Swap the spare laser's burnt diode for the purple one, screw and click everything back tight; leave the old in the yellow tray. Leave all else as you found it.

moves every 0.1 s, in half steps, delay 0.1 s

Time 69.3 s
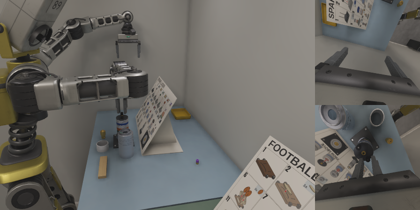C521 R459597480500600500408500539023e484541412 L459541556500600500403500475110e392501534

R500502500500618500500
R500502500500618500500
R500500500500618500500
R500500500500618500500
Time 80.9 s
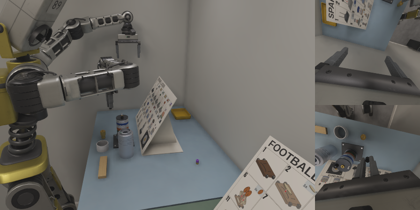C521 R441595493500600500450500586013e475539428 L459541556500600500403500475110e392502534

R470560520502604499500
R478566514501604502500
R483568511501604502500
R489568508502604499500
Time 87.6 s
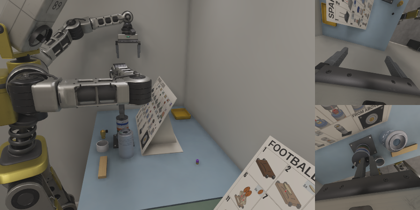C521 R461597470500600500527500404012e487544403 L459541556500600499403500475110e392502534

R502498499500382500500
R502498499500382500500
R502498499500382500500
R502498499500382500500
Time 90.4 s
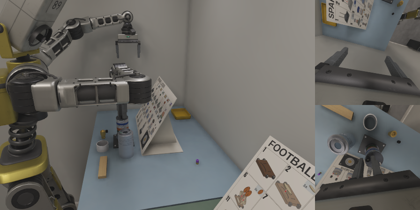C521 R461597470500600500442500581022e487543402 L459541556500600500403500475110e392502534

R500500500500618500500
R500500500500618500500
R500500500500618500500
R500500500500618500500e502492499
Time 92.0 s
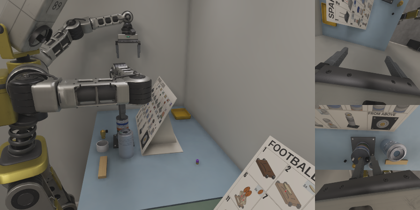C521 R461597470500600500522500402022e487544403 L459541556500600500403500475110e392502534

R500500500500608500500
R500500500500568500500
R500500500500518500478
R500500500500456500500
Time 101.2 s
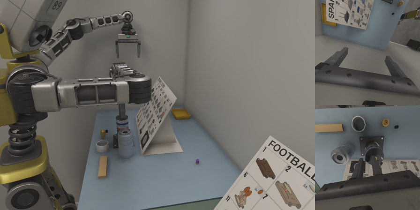C521 R461597470500600500482500598023e487543402 L459541556500600500403500475110e392502534

R500500500500618500500
R500500500500616500500
R500500500500616500500
R500500500500618500500
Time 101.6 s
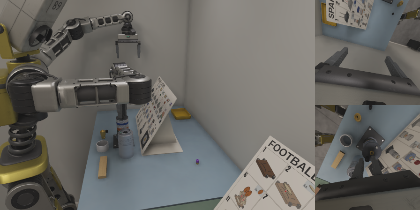C521 R461597470500600500556500583023e487544402 L459541556500600500403500475110e392502534

R500500500500618500500
R500500500500618500500e500496500
R500500500500618500500
R500500500500618500500
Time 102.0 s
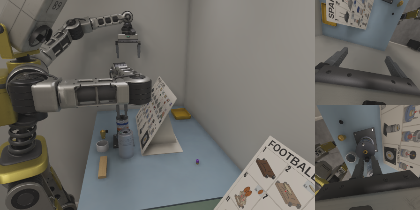C521 R461597470500600500600500498023e487543402 L459541556500600500403500475110e392502534

R500500500500618500500
R500500500500618500500
R499500498500618500500
R500500500500618500500e502492499
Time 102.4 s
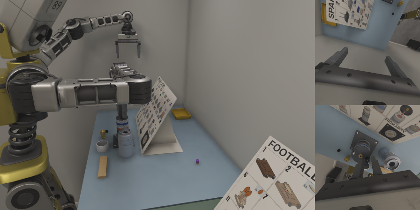C521 R461597470500600500562501421023e487544402 L459541556500600500403500475110e392502534

R500500500500618500500
R500500500498618501500
R500500500498608501500
R500500500500568500500
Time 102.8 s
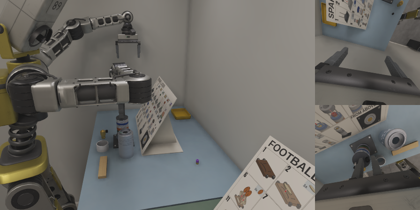C521 R461597470500600500478500402023e487543402 L459541556500600499403500475110e392502534

R500500500
R500500500500504500500
hold
hold
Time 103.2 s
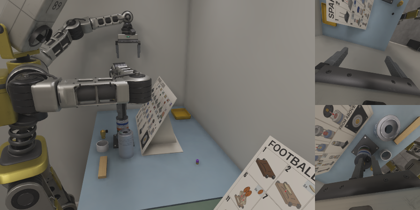C521 R461597470500600500459500409023e487543402 L459541556500600500403500475110e392502534

R500500500500450500478
R500500500500400500500
R500500500500384500500
R500500500500382500500
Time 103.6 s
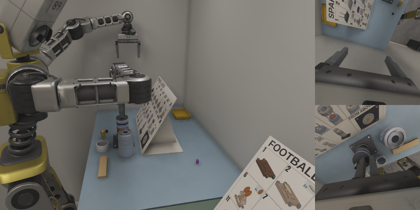C521 R461597470500600500505500400013e487543402 L459541556500600500403500475110e392502534

R500500500500382500500
R500500500500382500500
R501500497500382500500
R501500497500382500500
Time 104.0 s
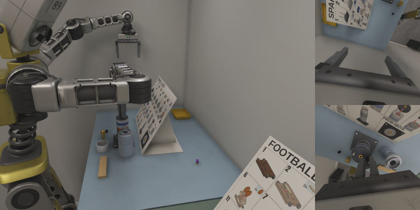C521 R461597470500600500587500450013e487544403 L459541556500600499403500475110e392502534

R501500497500382500500
R501500497500382500500
R503500496500382500500
R503500496500382500500
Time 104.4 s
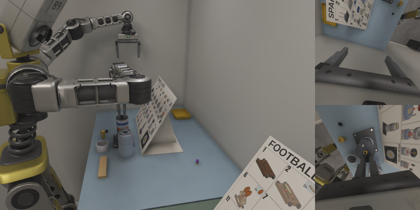C521 R460597470500600500593500536013e487544403 L459541556500600499403500475110e392502534

R504500498500384500500
R504500498499384498500
R504500498499382498500e502490499
R504500498499382498500
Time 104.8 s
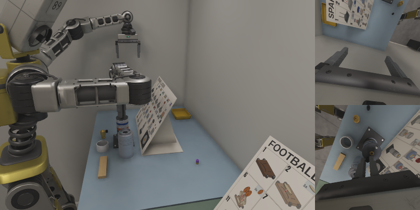C521 R460597470500600500531500595013e487543402 L459541556500600500403500475110e392502534

R504500498500384500500
R504500500500384500500
R504500500500382500500
R504500500502382499500
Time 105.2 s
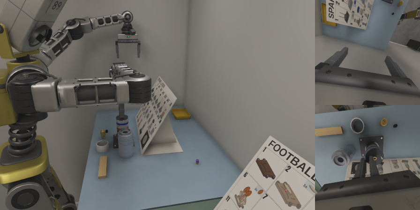C521 R460597470499600500446500584013e487543403 L458541556500600500403500475110e392502534

R504500500502382499500
R504500500502382499500
R503500501502384499500
R503500501502392499500
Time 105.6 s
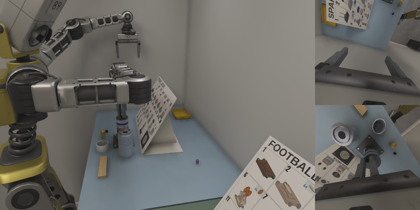C521 R460597470500600500401500512013e487543402 L459541556500600500403500475110e392502534

R503500501500432500500
R503500501500482500510
R503500501500544500500
R501500502500594500500
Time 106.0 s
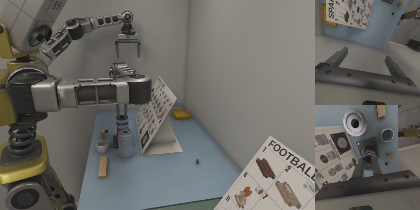C521 R461597470500600500400500496023e487544402 L459541556500600500403500475110e392502534

R500500500500616500500
R500500500500618500500
R500500500500618500500e502492499
R500500500500618500500
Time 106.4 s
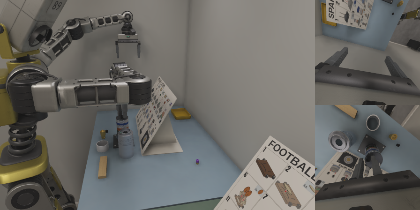C521 R461597470500600500425500566023e487544402 L459541556500600500403500475110e392502534

R498500501500618500500
R498500501500618500500
R500500500500616500500
R500500500500616500500
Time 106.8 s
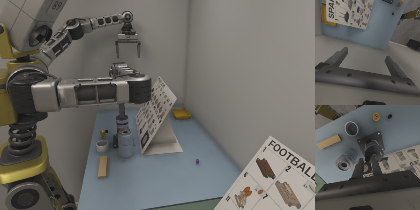C521 R461597470500600500515500599023e487543403 L459541556500600500403500475110e392502534

R500500500500618500500
R500500500500618500500
R500500500500618500500
R500500500500618500500
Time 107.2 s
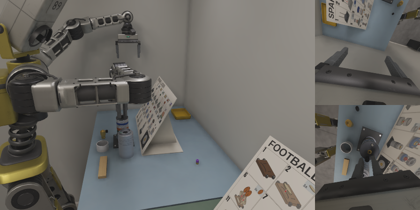C521 R461597470500600500580500560023e487543403 L459541556500600500403500475110e392502534

R500500500500618500500
R500500500500618500500
R500500500500618500500
R499500498500618500500e500496500
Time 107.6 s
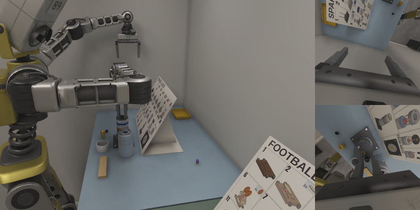C521 R461597470500600500597500476023e487544403 L459541556500600500403500475110e392502534

R499500498500618500500
R500500500500616500500
R500500500500616500500
R500500500500618500500
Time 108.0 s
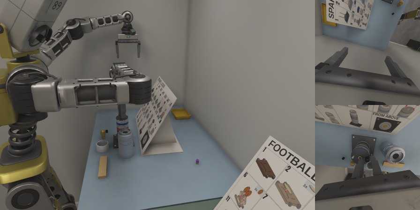C521 R461597470500600500533500406023e487544402 L459541556500600500403500475110e392502534

R500500500500618500500
R502500499500610500500
R500500500498570501500
R500500500498516501478
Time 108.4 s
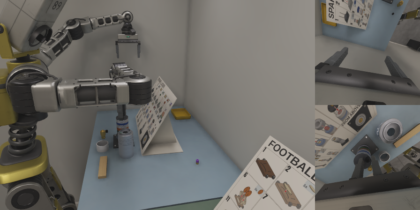C521 R461597470500600500463500407023e487544402 L459541556500600500403500475110e392502534

R500500500500454500500e501492502
R500500500500406500500
R500500500500386500500
R500500500500382500500
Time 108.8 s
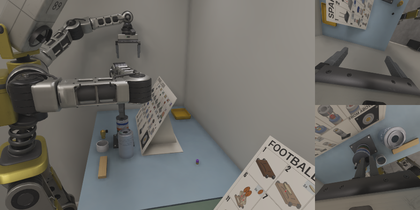C521 R461597470500600500516500401012e487543402 L459541556500600499403500475110e392502534

R500500500500382500500
R499500498500382500500
R501500497500382500500
R501500497500382500500
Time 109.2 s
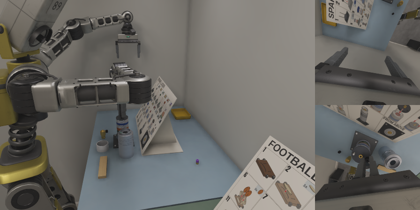C521 R461597470500600500581500441012e487543403 L459541556500600499403500475110e392502534

R501500497500382500500
R501500497500382500500
R503500496500382500500
R503500496500382500500
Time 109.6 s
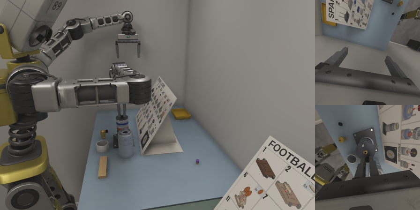C521 R460596470500600500597500525012e487544403 L459541556500600499403500475110e392502534

R504500498500384500500
R504500498500384500500e500492500
R504500498499382498500
R504500498499382498500
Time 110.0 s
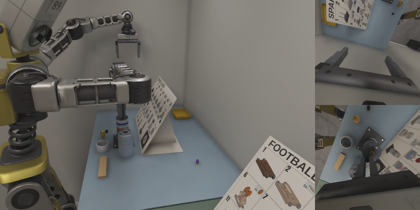C521 R460596470500600500531500595012e487543403 L459541556500600500403500475110e392502534

R504500498500382500500
R504500500500384500500
R504500500500384500500
R504500500502382499500
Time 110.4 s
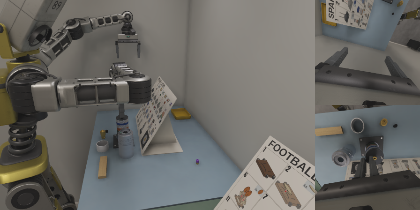C521 R460596470499600500446500584012e487543402 L458541556500600500403500475110e392502534

R504498500502382499500
R503498501499382498500
R503496501499382498500
R503496501502392499500
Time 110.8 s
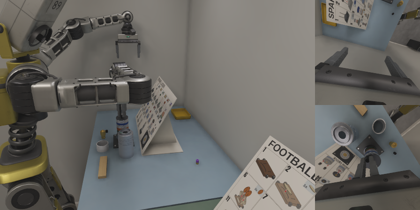C521 R461596470500600499401500511012e487543403 L459541556500600500403500475110e392502534

R503496501502432499500
hold
R501498502500496500500
hold
